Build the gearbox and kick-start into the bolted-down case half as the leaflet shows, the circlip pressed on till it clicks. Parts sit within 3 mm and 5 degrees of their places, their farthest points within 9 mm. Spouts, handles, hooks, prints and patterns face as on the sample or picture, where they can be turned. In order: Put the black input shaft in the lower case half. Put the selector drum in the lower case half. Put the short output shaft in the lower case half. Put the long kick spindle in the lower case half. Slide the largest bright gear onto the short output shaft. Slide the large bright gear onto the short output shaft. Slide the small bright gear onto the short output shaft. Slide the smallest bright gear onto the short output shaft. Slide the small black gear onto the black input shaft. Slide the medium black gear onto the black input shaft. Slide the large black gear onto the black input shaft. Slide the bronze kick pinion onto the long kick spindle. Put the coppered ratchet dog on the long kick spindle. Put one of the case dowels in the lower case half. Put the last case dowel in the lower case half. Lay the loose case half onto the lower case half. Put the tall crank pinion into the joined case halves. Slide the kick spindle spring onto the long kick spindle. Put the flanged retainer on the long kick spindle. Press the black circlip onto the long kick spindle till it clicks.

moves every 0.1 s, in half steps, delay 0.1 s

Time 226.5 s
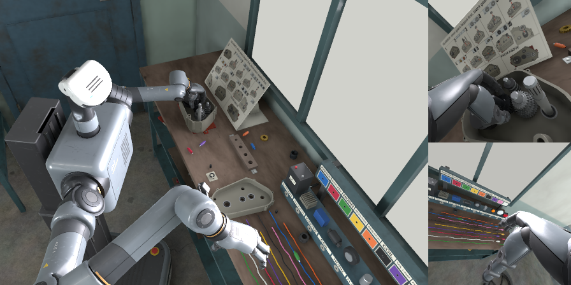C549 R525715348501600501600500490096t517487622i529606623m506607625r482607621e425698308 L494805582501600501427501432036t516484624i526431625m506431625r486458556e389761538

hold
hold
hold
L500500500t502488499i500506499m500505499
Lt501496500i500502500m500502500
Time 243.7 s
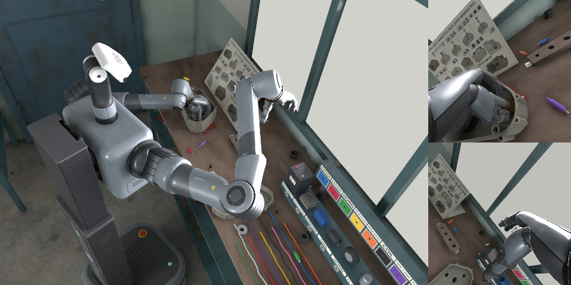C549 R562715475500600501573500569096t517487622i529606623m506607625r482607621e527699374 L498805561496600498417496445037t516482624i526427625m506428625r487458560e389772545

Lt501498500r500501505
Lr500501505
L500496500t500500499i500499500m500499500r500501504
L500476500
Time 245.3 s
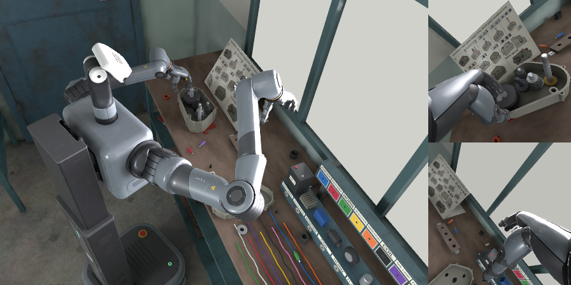C549 R562715475500600501573500569096t517487622i529606623m506607625r482607621e527699374 L471788593500600500411500454039t517481624i526426625m506426625r487459567e368760549

L439550576502506500500
L444558569502506500500
L449560563502504498500
L458554551502504498500
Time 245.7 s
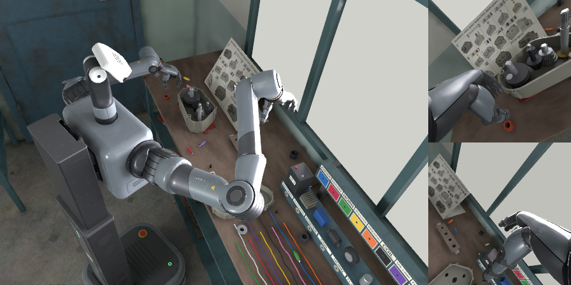C549 R562715475500600501573500569096t517487622i529606623m506607625r482607621e527699374 L458800609501600500409501458039t517481624i526426625m506426625r487459567e363759548

L468542538
L479528525502502500500
L488516514
L495506507
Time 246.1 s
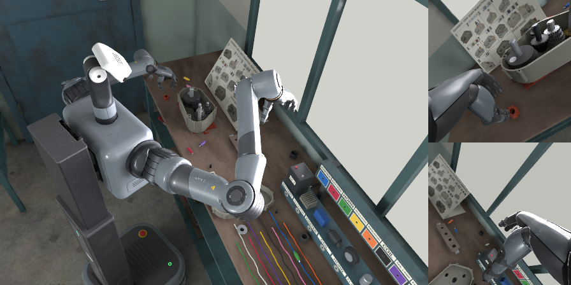C549 R562715475500600501573500569096t517487622i529606623m506607625r482607621e527699374 L453807615501600501408502460039t517481624i526426625m506426625r487459567e363759547

L498502502500500500500
hold
hold
hold
L498518498
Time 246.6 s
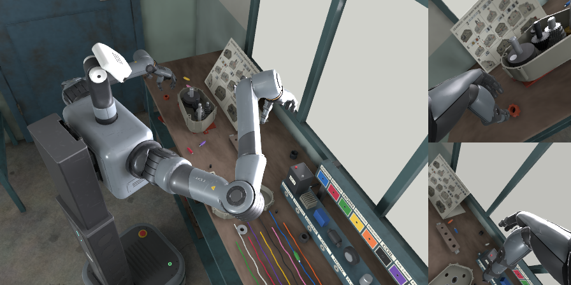C549 R562715475500600501573500569096t517487622i529606623m506607625r482607621e527699374 L453807615501600501408502460039t517481624i526426625m506426625r487459567e363759547

L494538499
L494548499
L498546498500502502500
L500538498
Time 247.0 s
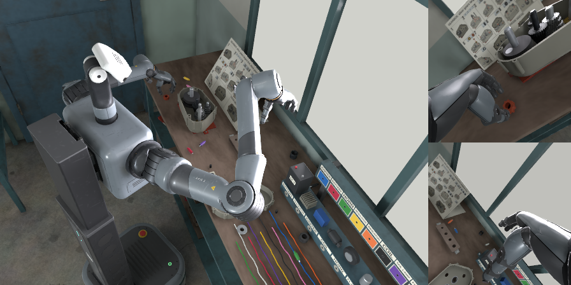C549 R562715475500600501573500569096t517487622i529606623m506607625r482607621e527699374 L452817615501600501408501460039t517481624i526426625m506426625r487459567e364762546

L500526500500500500500
L500518500
L500510500
L500504500
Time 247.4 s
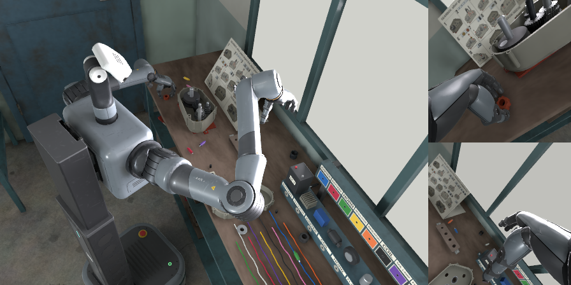C549 R562715475500600501573500569096t517487622i529606623m506607625r482607621e527699374 L452821615501600501408501461039t517481624i526426625m506426625r487459567e365763545

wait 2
Lt500497500i500503500m500503500
Lt500495500i500505500m500505500
Lt500495500m500505500
Lt500495500i500505500m500505500
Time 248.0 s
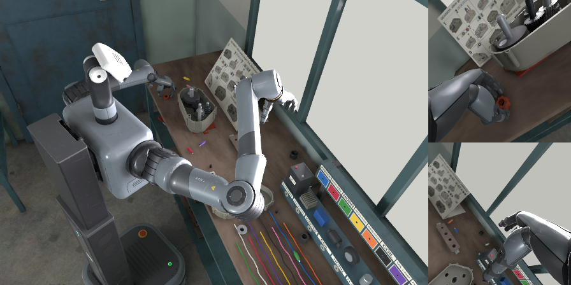C549 R562715475500600501573500569096t517487622i529606623m506607625r482607621e527699374 L452821615501600501408501460032t517478624i526429625m506429625r487459567e365764545

Lt500496500i500505500m500505500
Lt500496500i500505500m500505500
Lt500501500i500501500m500505500
Lt500497499i500502499m500501499
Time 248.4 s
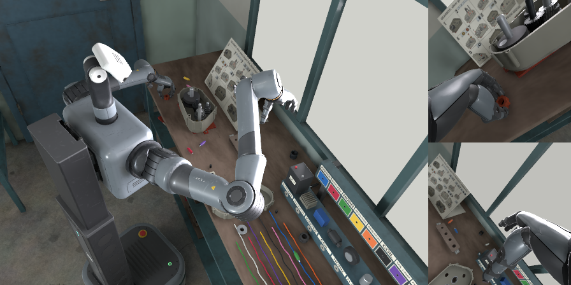C549 R562715475500600501573500569096t517487622i529606623m506607625r482607621e527699374 L452821615501600501408501460025t517475624i525433625m506434625r487459567e365764545

Lt501491498i500503499m500502499r500500498
Lt501486497i500505499m500503498r500500497
L500500500t501490498
Lt501491498m500505498r500500497
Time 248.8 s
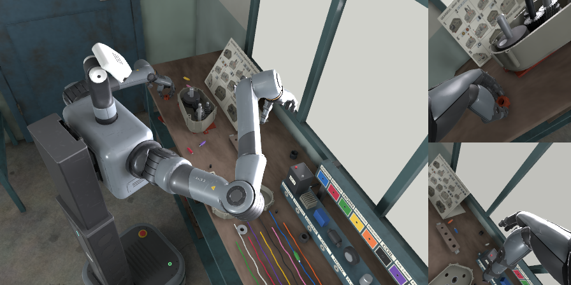C549 R562715475500600501573500569096t517487622i529606623m506607625r482607621e527699374 L452821615501600501408501460023t517474623i525433625m506434625r487459565e365764545

Lt501491498i500506499r500500497
hold
L500496500t501490498r500500497
L502478498
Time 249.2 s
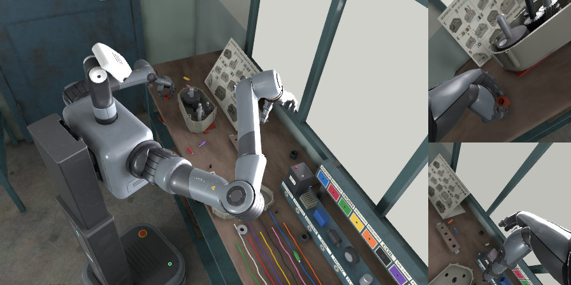C549 R562715475500600501573500569096t517487622i529606623m506607625r482607621e527699374 L452821615501600501408501460023t517474624i525433625m506434624r487459561e365764545

L503456494t501489497r500500497
L514434482i500506498
L524422469t502488497i499507498m500505498r500499498
L533416458t502487497m500506498r500499498
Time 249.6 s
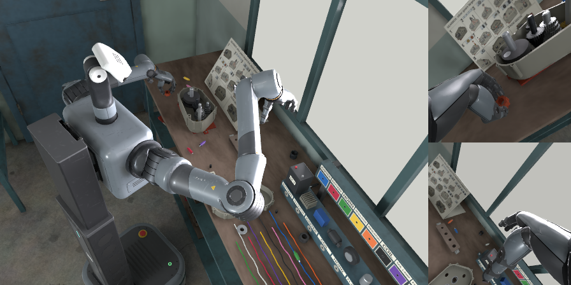C549 R562715475500600501573500569096t517487622i529606623m506607625r482607621e527699374 L455808612501600501408501460023t516473623i525434625m506434624r487459558e362760546

L540422449
L547432442r500499499
L553442437
L556452433
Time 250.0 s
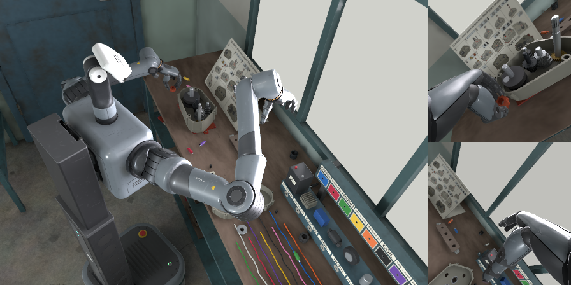C549 R562715475500600501573500569096t517487622i529606623m506607625r482607621e527699374 L465793599501600501408501460023t517473623i525434625m506435624r487458557e364759548

L558460429
L560460426
L560460426
L560460426
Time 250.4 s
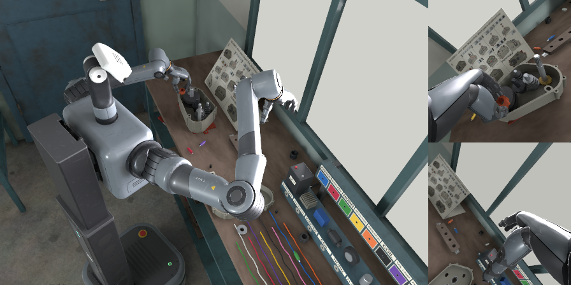C549 R562715475500600501573500569096t517487622i529606623m506607625r482607621e527699374 L478784583501600501408501460023t517473623i525434625m506435624r486458557e371760550

L558462429
L556462429
L552464433
L546470444
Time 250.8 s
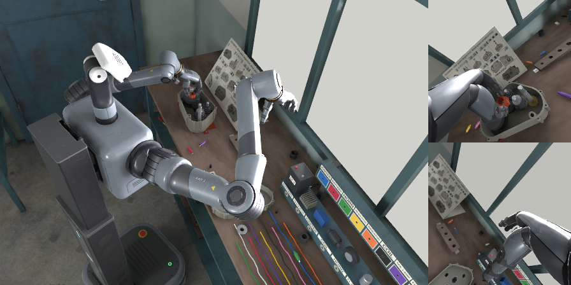C549 R562715475500600501573500569096t517487622i529606623m506607625r482607621e527699374 L490776567500600501408501460023t517473623i525434625m506435624r486458557e383761553

L537476455
L523484471
L512490482
L505494493
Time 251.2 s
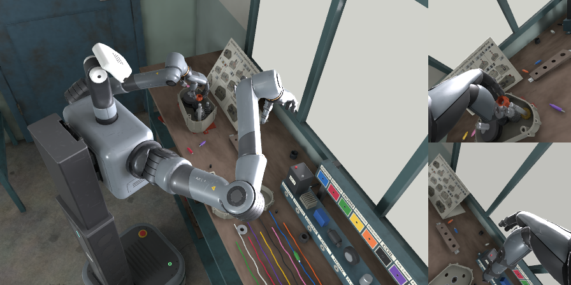C549 R562715475500600501573500569096t517487622i529606623m506607625r482607621e527699374 L496772560501600501408501460023t517473623i525434625m506435624r486458557e390761554

L502498498
hold
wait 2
L502526502
L502550502
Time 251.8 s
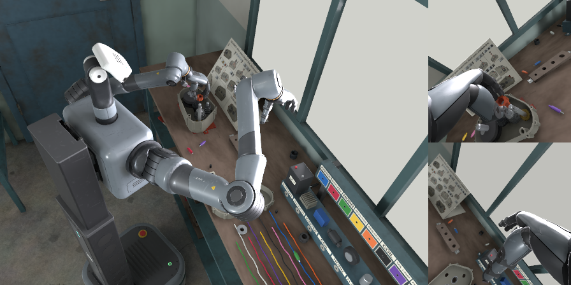C549 R562715475500600501573500569096t517487622i529606623m506607625r482607621e527699374 L497772560501600501408501460023t517473623i525434625m506435624r486458557e390762553

L502542502
L500520502
L500510500
L498508498
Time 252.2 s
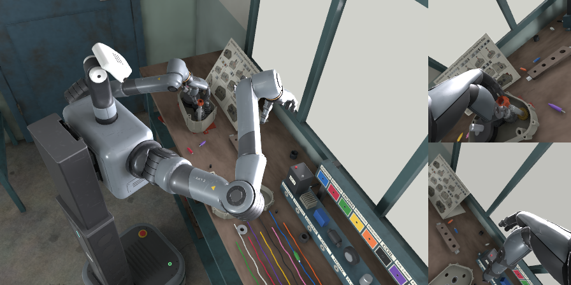C549 R562715475500600501573500569096t517487622i529606623m506607625r482607621e527699374 L497780560501600501408501460023t517473623i525434625m506435624r486458557e389764551

hold
L500500500
hold
hold
L500516500
